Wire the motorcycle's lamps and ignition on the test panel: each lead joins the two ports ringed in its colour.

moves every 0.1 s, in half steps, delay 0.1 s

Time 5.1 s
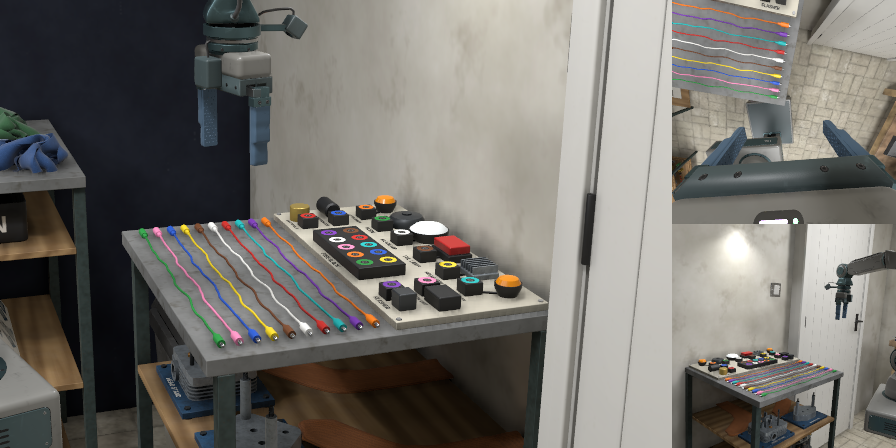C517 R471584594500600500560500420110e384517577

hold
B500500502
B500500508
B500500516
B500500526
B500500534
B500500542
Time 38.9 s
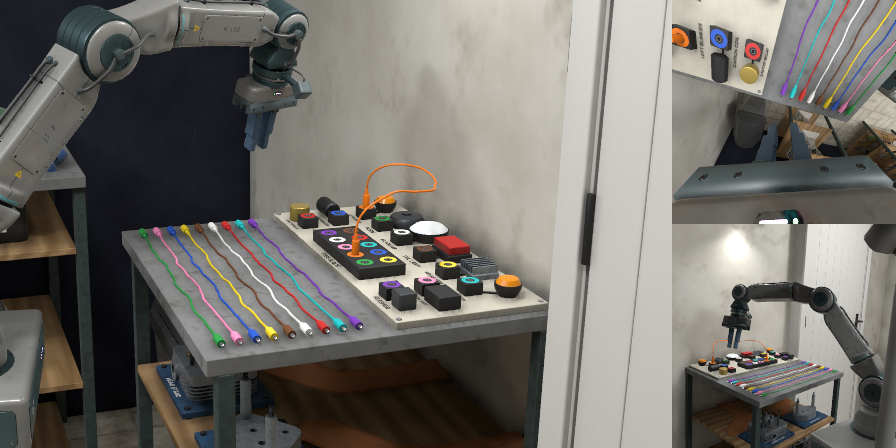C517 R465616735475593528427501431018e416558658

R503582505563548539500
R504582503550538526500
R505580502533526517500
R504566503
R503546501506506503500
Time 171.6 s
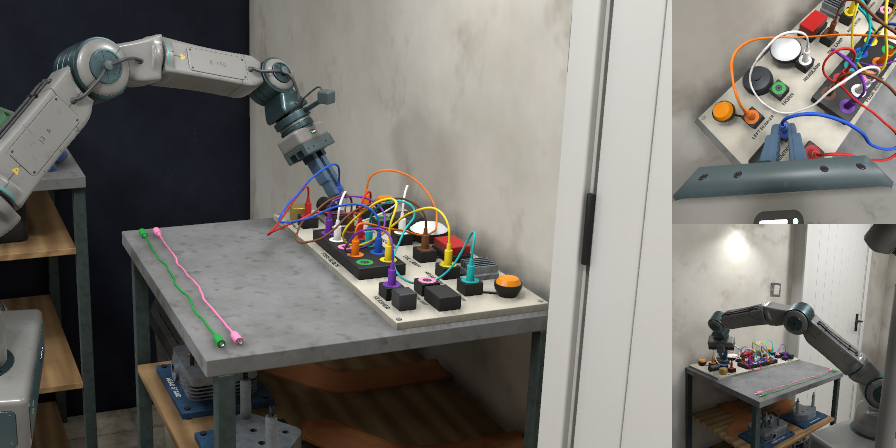C517 R503636734553581476460499408011e405575691

R501520497
R500520500
R500520500
R500522500
R500526500
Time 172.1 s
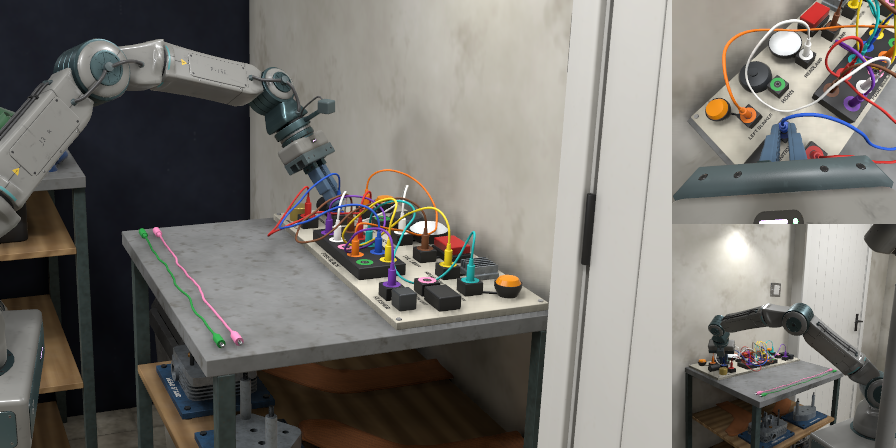C517 R503640734554581476460500408011e405576692

R499532498
R499534498
R499532498500500504500
hold
hold
hold
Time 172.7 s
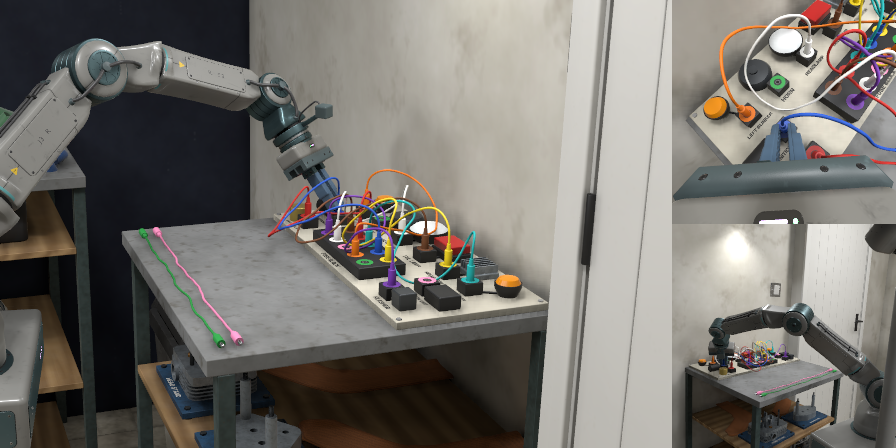C517 R503642733555580477460500408011e404576693

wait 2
R499516498
R499506498
R499500498
R499498498500500504510
R499498498501500502508
hold
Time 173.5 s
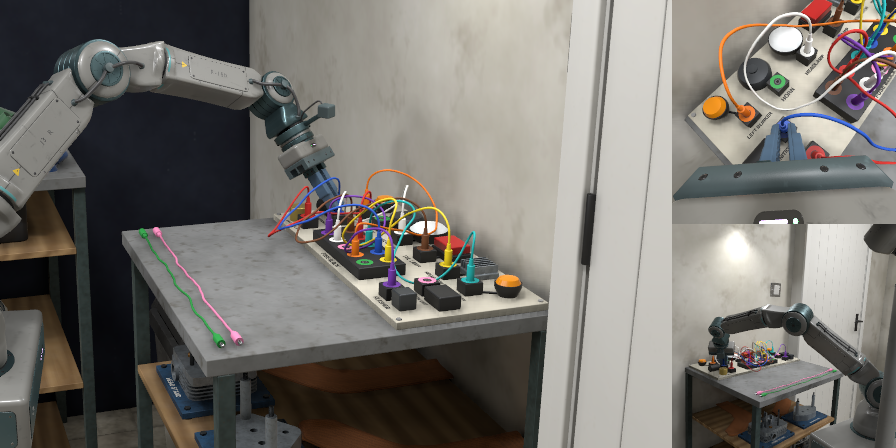C517 R503642733553582476460499408020e405576692

hold
R498498501
R493488504
R483474506
R468452512
R455434517
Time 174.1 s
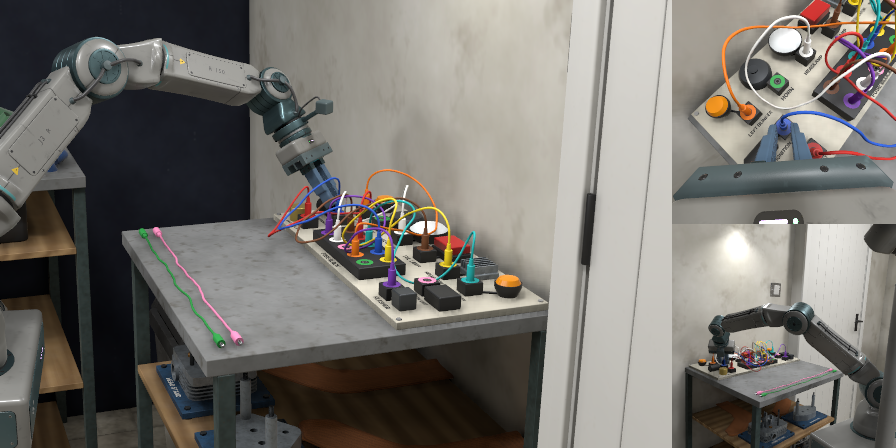C517 R500638734553582477460500408019e403573691

R439416522
R427406524499502503500
R413400523502506508500
R404408514509512518500
R394442496523522540500
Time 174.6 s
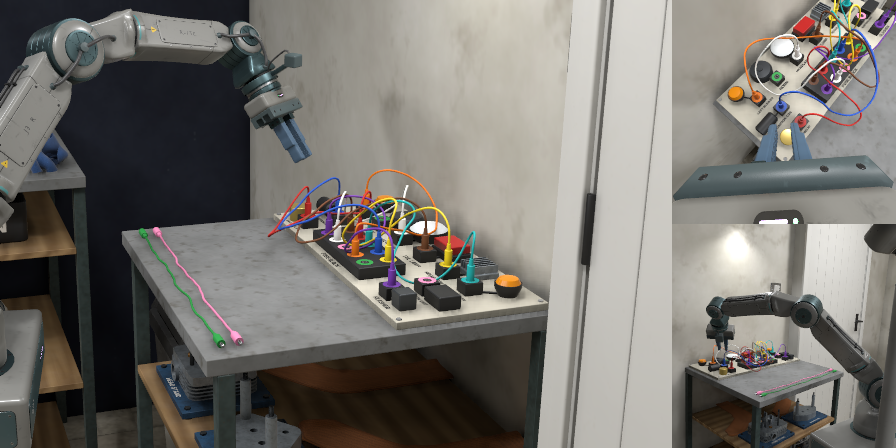C517 R485618739551583476459499409019e395567689

R390478478537534562500
R392512466548540572500
R393530463552542570500
R397542461559542566500
R402548463563542562500
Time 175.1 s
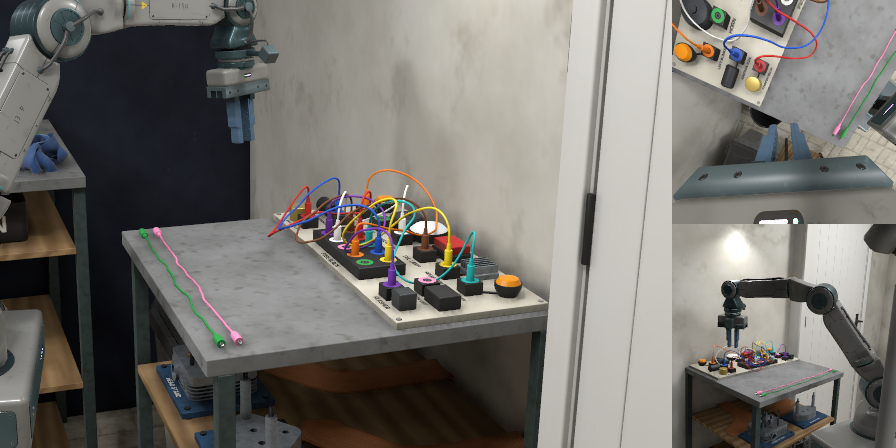C517 R455614734497600503433500426019e393551668

R404550462568542557500
R406554461570542552500
R411562463570540545500
R423568464564536537500
R440572470544526524500
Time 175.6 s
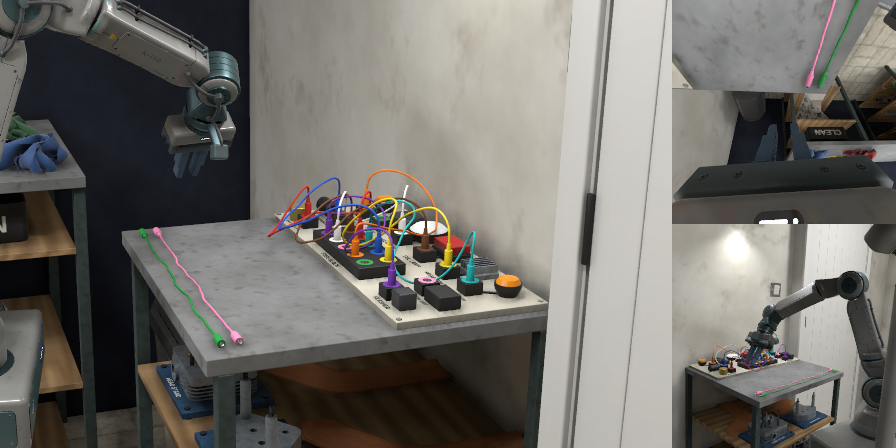C517 R434626725468575558413501451019e386543648

R458568479523514510500
R474556489509506504500
R487540493
R496522497
hold
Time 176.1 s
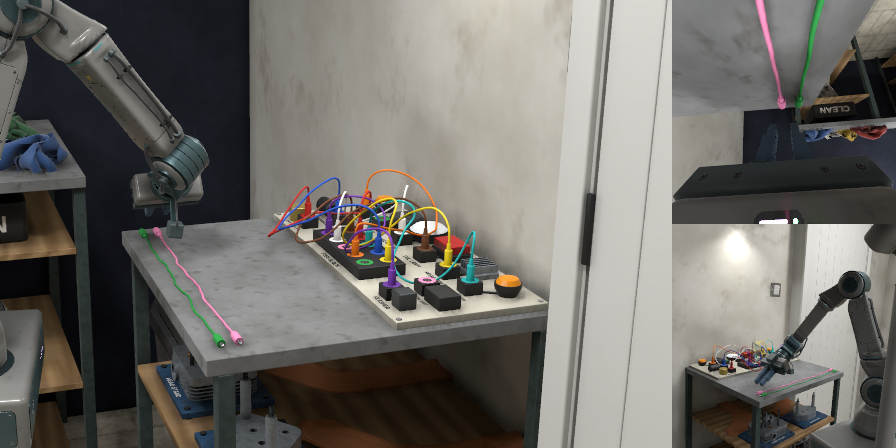C517 R424641720469557576407500463019e389543646

R500502500
hold
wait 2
R504510498499498498500
R505520497
R505530497e519510524
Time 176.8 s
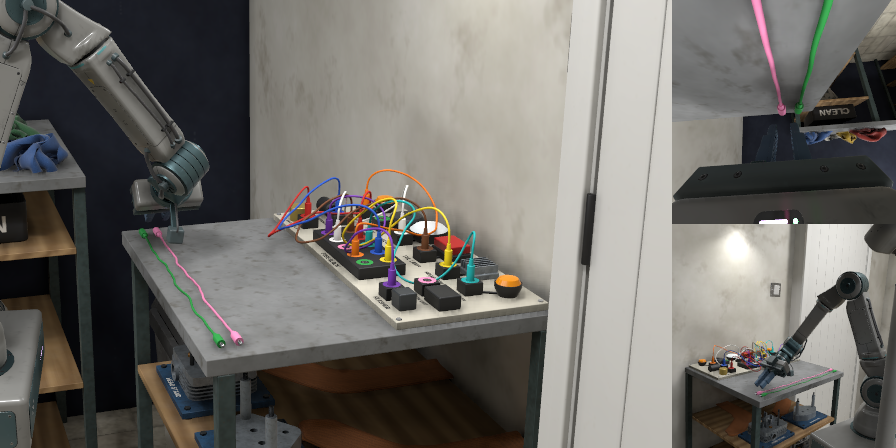C517 R424644720469558576407500462019e390543647

R502530499
R500526500
R502516499
hold
hold
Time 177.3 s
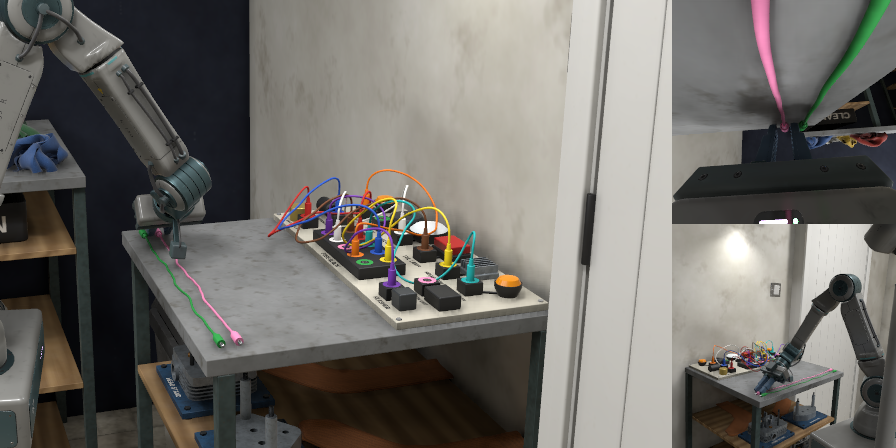C517 R425650720469558576407500462019e394546652

R500500500500500500482
hold
hold
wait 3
R503484501
R508466503
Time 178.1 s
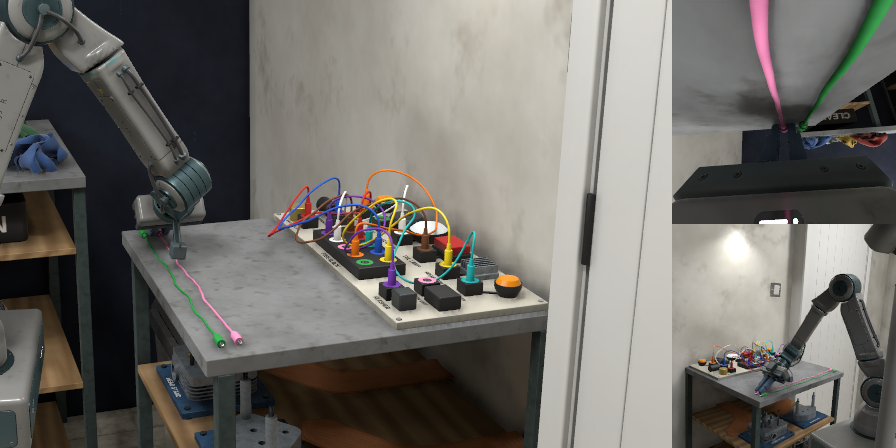C517 R425650720469558576407500462011e394546652

R515442503
R525426505495500498500
R545410508478498491500
R564402510457498482500
R588412513437500474500
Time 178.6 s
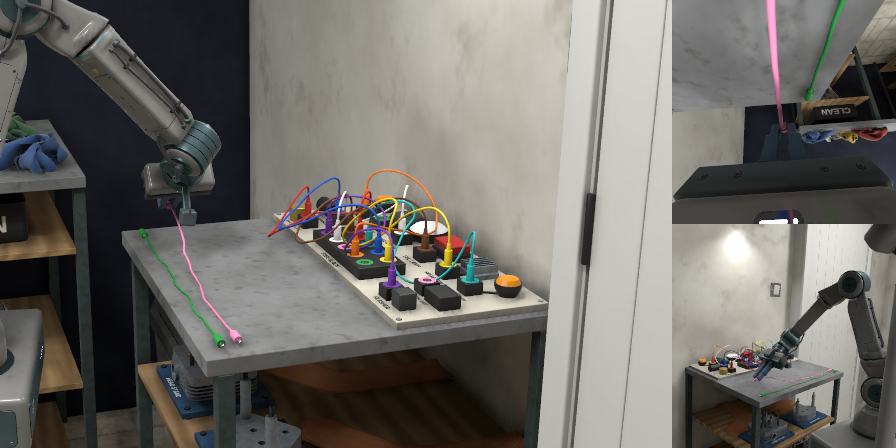C517 R432632721471566569408500461011e385541645

R609430511423502468500
R632456504415498463500
R639474491414490461500
R633488470420474458500e553564612
R618496450424460458500e535556590
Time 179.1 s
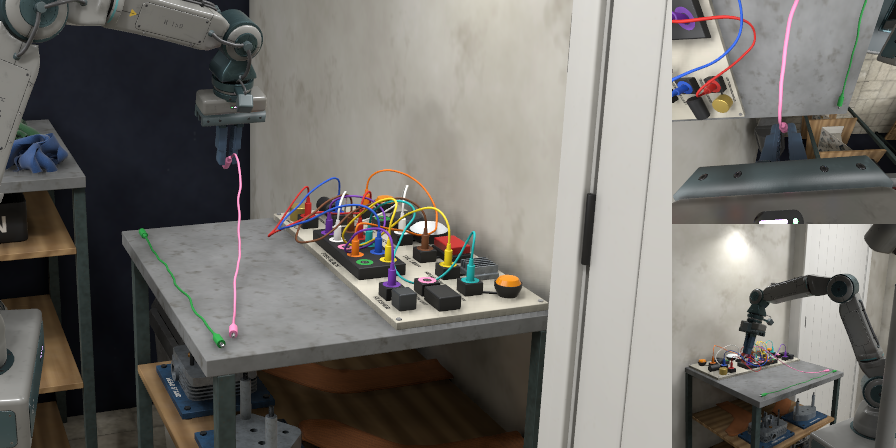C517 R458618722492598518409500458011e392548660

R603502429429450454500e506532555
R596506412437448452500e482504523
R589512398450444456500
R587518390466444464500
R585536391480448479500
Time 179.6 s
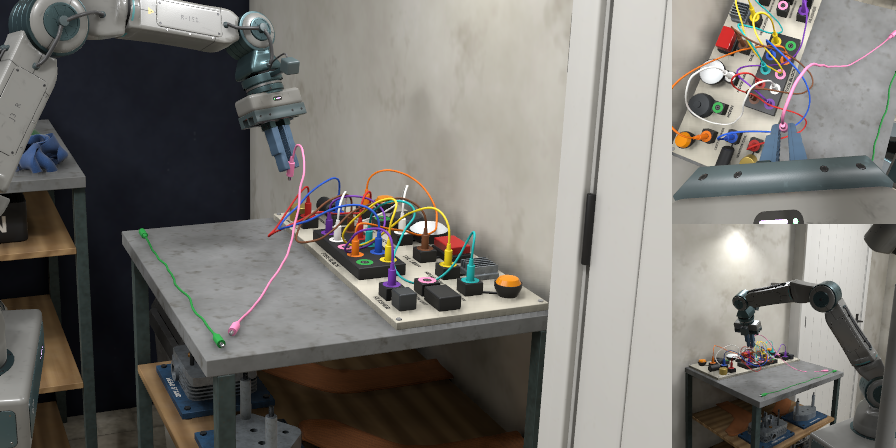C517 R485618705536588469434501425011e394553671

R579550405492456493500
R567564434498472501500
R550566463
R532558488500496500500
R519542497
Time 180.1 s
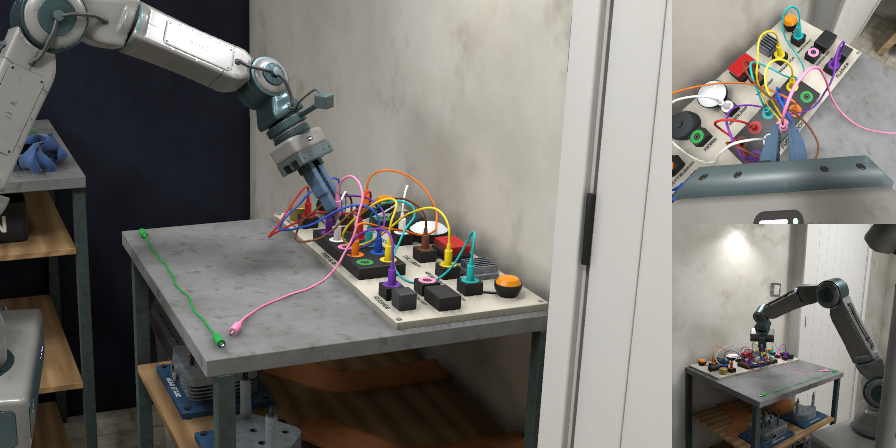C517 R504630685553582476460499409011e398551664

R508520498
R504508498
hold
hold
hold
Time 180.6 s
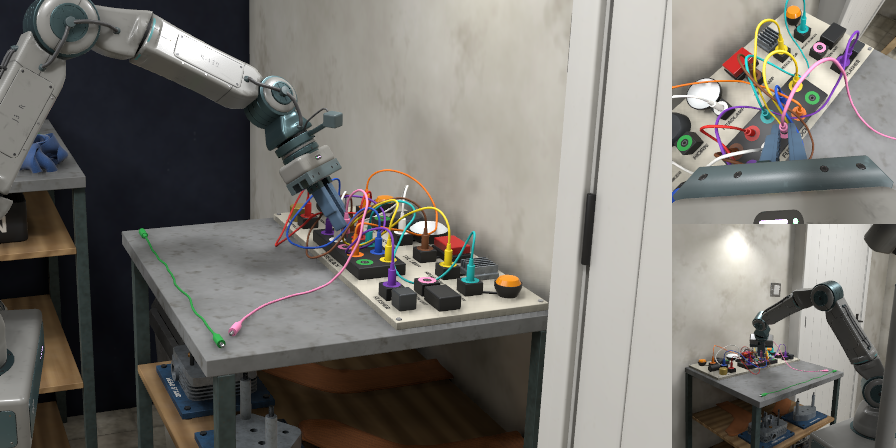C517 R506635685553581476460499408011e400554666

R499506503
R499514507501500502500
R500518504
R503514501
R507508492
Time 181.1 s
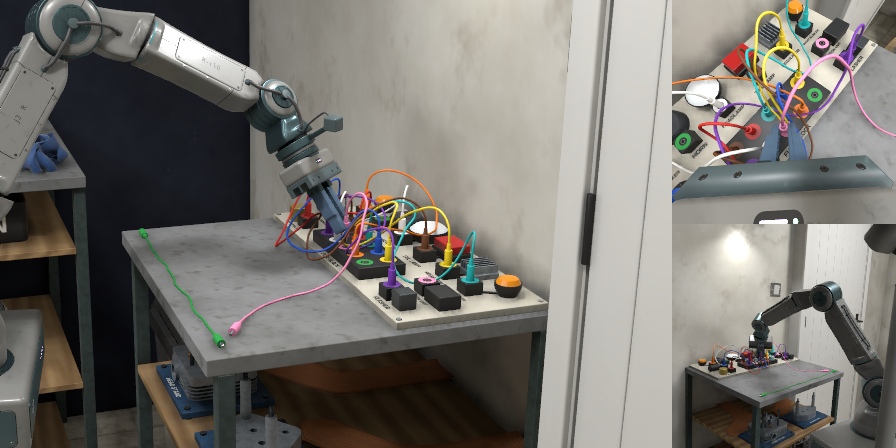C517 R506638686553582477460499408011e401555667

R515504485
R520502478
R521502480
R506498495
R490494507
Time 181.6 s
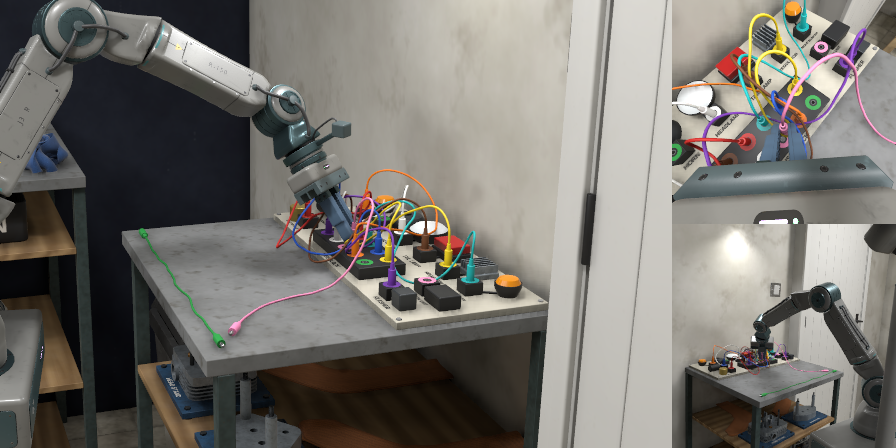C517 R510639682552582477460499408011e404555667

R479492516
R481490515
R488494511
hold
hold
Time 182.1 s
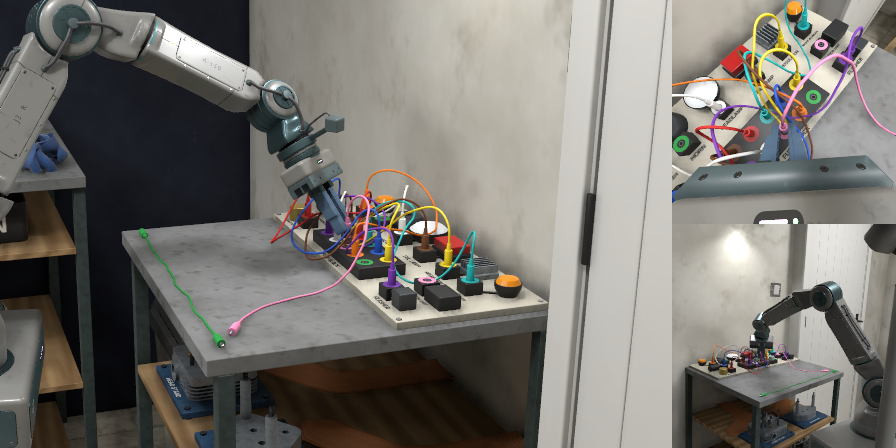C517 R507637685553582477460499408011e401554667

hold
hold
R495500503500492500500
R488500506502480499500
R483500506501470497500
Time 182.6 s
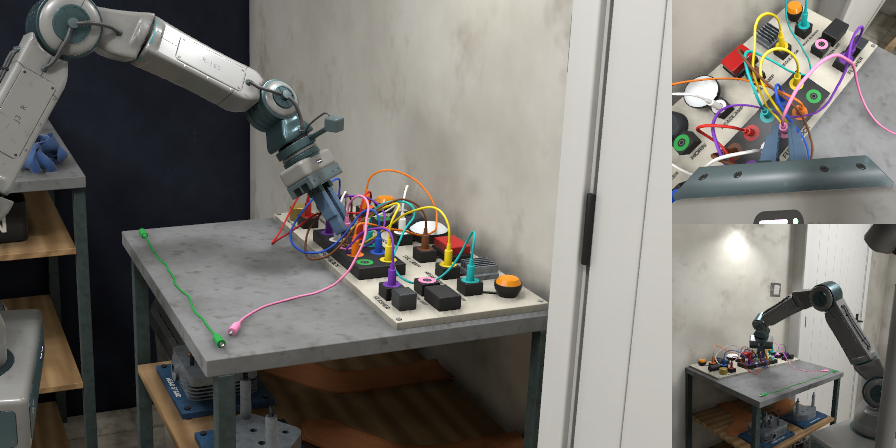C517 R506637686553582479464499407011e400553665

R483500506500466500500
R488502508500462500500
R492502506501462502500
R496504505502460499500
R500502504502460499500
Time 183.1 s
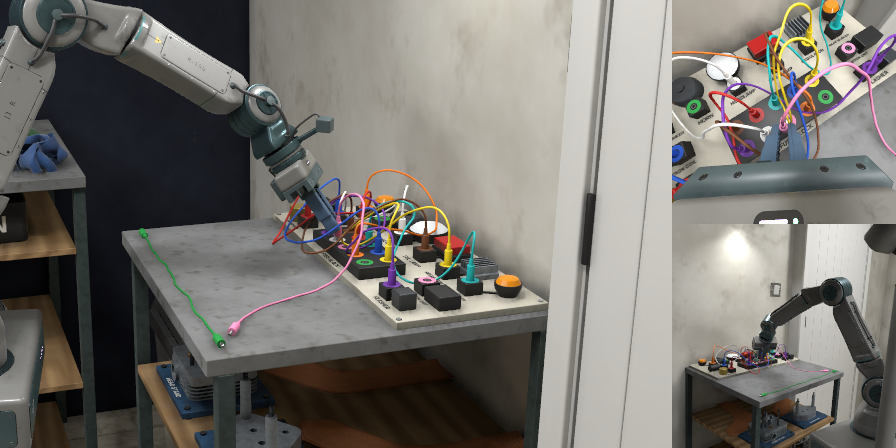C517 R503638687557582495491500400011e398549658

R502502504500460500500
R505500502501462502500
R509502500500462500500
R513500500500464500500
R513498495500474500500
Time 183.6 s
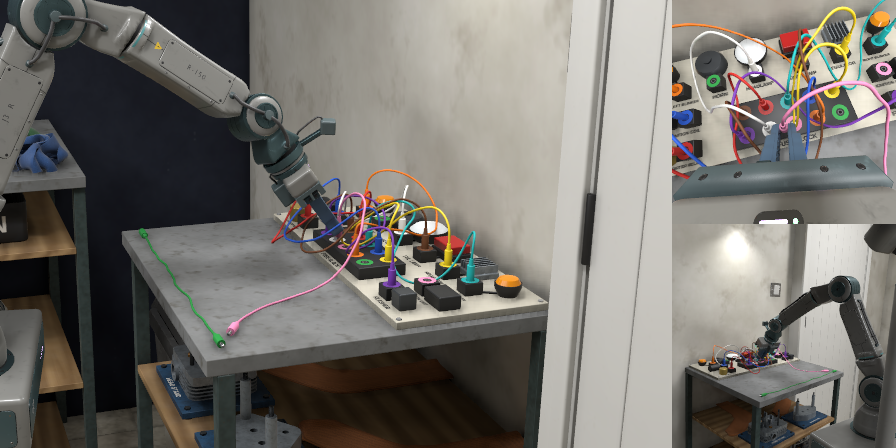C517 R504638688556582515525501403011e401547647

R513498486500486500500
R510500479
R509502478
R503500487
R497496499
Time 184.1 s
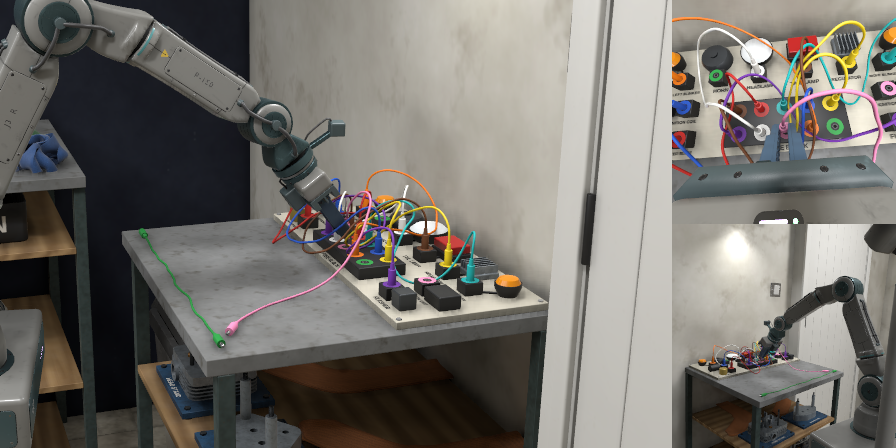C517 R507638684554581522537501407011e405547640

hold
hold
hold
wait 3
R500502500
R500508500
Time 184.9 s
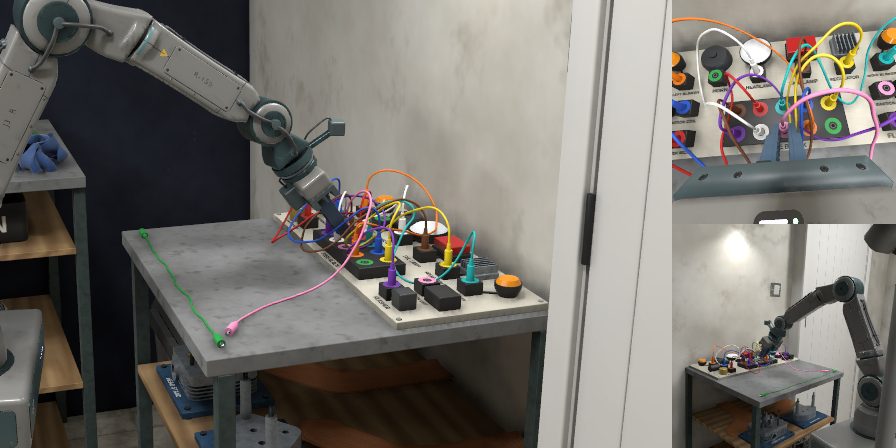C517 R507637685554582522537501407011e404547640

R500514500
R500518500
R500520500
R500524500
R500526500
